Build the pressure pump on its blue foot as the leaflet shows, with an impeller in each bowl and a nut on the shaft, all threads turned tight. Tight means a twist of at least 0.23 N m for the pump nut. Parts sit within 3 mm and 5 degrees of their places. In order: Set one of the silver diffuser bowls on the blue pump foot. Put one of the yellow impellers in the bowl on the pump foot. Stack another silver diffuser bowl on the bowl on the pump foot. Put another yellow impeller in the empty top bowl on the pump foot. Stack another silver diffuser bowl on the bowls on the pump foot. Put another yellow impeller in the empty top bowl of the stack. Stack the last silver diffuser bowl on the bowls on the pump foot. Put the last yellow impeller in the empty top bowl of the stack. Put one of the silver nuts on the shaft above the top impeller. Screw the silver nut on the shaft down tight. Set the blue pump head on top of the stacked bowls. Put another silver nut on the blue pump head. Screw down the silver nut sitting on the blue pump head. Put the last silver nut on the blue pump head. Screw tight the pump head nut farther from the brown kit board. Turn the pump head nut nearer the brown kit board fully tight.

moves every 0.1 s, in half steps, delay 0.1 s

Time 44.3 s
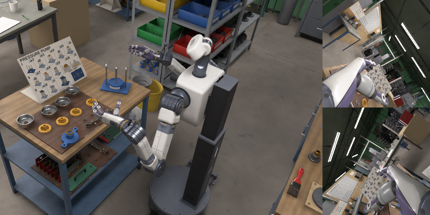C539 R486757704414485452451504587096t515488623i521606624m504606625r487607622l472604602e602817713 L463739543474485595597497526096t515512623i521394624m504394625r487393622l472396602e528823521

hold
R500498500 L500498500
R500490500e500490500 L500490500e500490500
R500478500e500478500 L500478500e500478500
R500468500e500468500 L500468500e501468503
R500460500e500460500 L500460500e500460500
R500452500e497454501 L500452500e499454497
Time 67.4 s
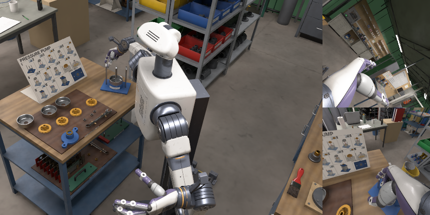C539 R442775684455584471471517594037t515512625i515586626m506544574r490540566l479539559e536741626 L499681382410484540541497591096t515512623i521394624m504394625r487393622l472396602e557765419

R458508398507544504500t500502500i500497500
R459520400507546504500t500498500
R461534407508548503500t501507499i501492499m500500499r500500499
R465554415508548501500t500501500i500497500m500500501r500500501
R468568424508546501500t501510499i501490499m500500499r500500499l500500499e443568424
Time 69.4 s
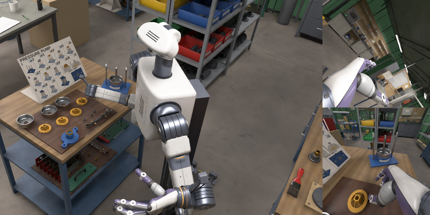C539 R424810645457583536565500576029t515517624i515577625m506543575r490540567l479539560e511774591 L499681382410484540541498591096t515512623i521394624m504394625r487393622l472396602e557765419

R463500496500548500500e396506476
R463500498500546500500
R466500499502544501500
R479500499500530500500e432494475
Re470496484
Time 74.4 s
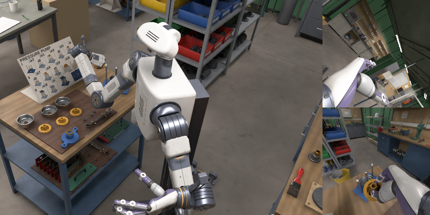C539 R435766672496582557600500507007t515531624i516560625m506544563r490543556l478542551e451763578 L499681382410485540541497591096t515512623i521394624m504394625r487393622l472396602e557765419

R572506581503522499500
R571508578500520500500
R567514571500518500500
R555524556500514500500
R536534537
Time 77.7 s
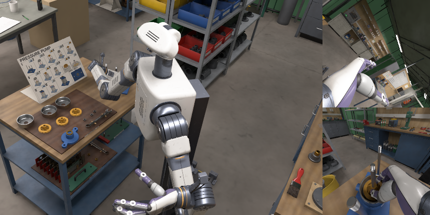C539 R457810694509582556599501483007t516531624i516560625m506545563r490543556l478542551e460762596 L499681382410485540541497591096t515512623i521394624m504394625r487393622l472396602e557765418

Rt500496500i500503499
Rt500495500i500504499
hold
Rt500499500i499504500m500499503r500498502l500499502
Rm500499507r500499504l500499503
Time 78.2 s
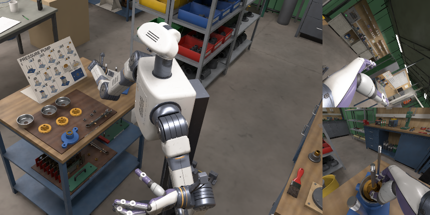C539 R457810694509582556599501483014t515526624i516565625m506545563r490543555l478542551e460762596 L499681382410485540541497591096t515512623i521394624m504394625r487393622l472396602e557765418

R500488500t500500501m500498508r500498507l501498506
R500464500t500499500m500498505l501499503
R498434499m500499503r500499503
R501406498m500500502r500500502l500500502
R500392500r500500502
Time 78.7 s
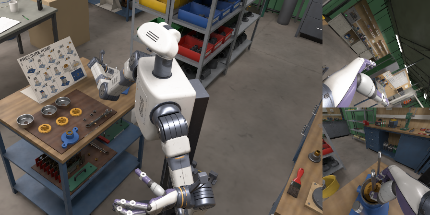C539 R457803694509583556599501483015t515525624i515568625m507542571r490541562l478540556e458762595 L499681382410485540541497591096t515512623i521394624m504394625r487393622l472396602e557765418

R500386500m500501502
R500400500r500500502l500500502
R500416500
R499448502m500501501
R499474502r500499501l501499501
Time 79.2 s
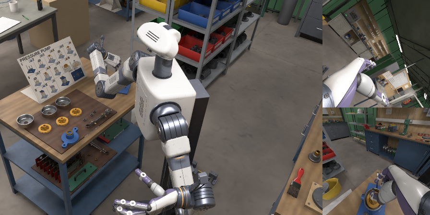C539 R457777694508583556599501483016t515525624i515568625m507543573r490541565l478540559e454759595 L499681382410485540541497591096t515512623i521394624m504394625r487393622l472396602e557765418

hold
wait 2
Rt500499501i500502501m500500501
Rt499491502i500510502m499500509
Rt499478502i503522502m498513534
Rt500470499i507531499m497536547
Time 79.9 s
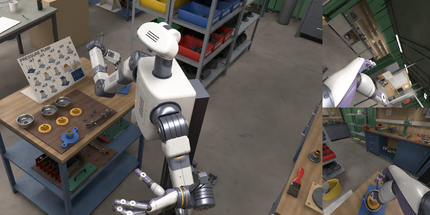C539 R457774694509582556599501483019t515523625i515571626m506543576r490540566l479539560e453758596 L499681382410485540541497591096t515512623i521394624m504394625r487393622l472396602e557765418

Rt501472497i506524498m500554540
Rt501482497i506516497m502551519
Rt500491498i503507498m502529503
Ri502504499m501514500
hold
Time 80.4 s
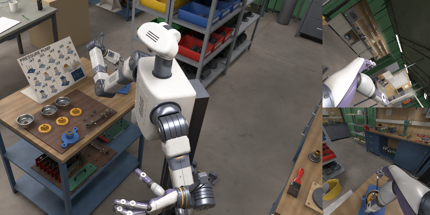C539 R457774694509582556599501483096t515489623i523604625m506601625r490540566l479539560e453758596 L499681382410485540541497591096t515512623i521394624m504394625r487393622l472396602e557765418

hold
R497502497500498500500t500502501i500499501m500499500
R478510484499488502500t500516501i500488501m500488499
R456518467499474504500i500488501m500488500
R434526451498462506500t500513501i500487501m500488500
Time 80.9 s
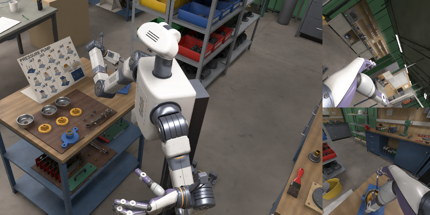C539 R455775693507583556599501486096t515491624i524603625m506603625r490540566l479539560e453759594 L499681382410485540541497591096t515512623i521394624m504394625r487393622l472396602e557765418

R421532440498456506500i500488500m500488500
R415534438500454506500t500506499i500488500m500488500e520530427
R415536438500452506500t500500498i500490500m500488500
R416536441498452506500t500505499i500489500m500488500
R415536440497450508500t500509500i500488500m500488500
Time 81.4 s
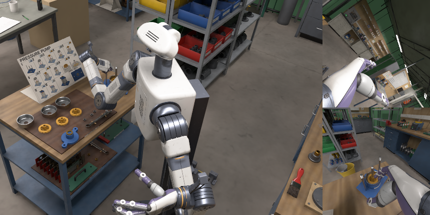C539 R435783679481583553597506524061t515507625i524582626m506583625r490540566l479539560e456766577 L499681382410485540541497591096t515512623i521394624m504394625r487393622l472396602e557765419

R415534440497452508500i500495500m500495500
R413536439496452507500t500510500i500494500m500495500
R414536442494452504500t500510500m500497500
R412538441494450504500t500506499i500493499m500495499r500500499l500500499e524512478
R414538442496450505500t500504500i500499500m500498500r500501500l500501500
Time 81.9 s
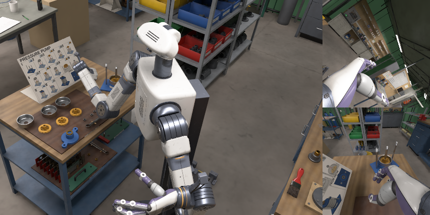C539 R411792663458583537578513562038t515519625i524571626m506572625r490540566l479539560e461769565 L499681382410485540541497591096t515512623i521394624m504394625r487393622l472396602e557765419

R417538445494452506500t501508498i500497499m500496499r500500499l500500499
R426546450494454504500t500502500i500502500m500501500r500500501l500500501
R432552456494458504500
R450552467495466503500
R463544477497472503500
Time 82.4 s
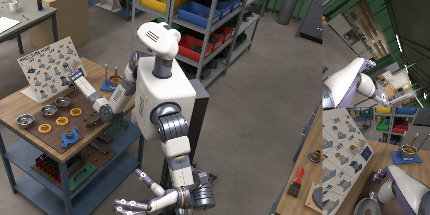C539 R390803648444582512546518587029t515525624i524569625m506569625r490540566l479539560e465771563 L499681382410485540541497591096t515512623i521394624m504394625r487393622l472396602e557765418

R482526490497484501500
R494508498
hold
R500500500
hold
R500510500t500505500i500496500m500496500
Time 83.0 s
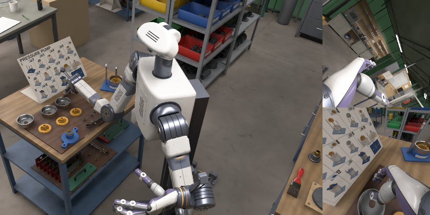C539 R385809645442582503534520592031t515524624i524569625m506570625r490540566l478539560e466772564 L499681382410485540541497591096t515512623i521394624m504394625r487393622l472396602e557765418

R500528500
R500542500i500496500m500496500
R501546498499498502500t500504500i500496500m500496500
R501544498t500504500i500496500m500496500
R501536498500500500500i500496500m500496500
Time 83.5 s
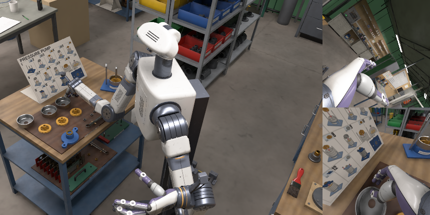C539 R385817645442581503533521592020t515530624i524564625m506565625r490540566l478539560e467772565 L499681382410485540541497591096t515512623i521394624m504394625r487393622l472396602e557765418

R500522500t500504500i500495500m500496500
R500510500t500504500i500495500m500496500
Rt500504500i500495500m500496500
R500500500t500504500i500495500m500496500
Rt500504500i500495500m500496500
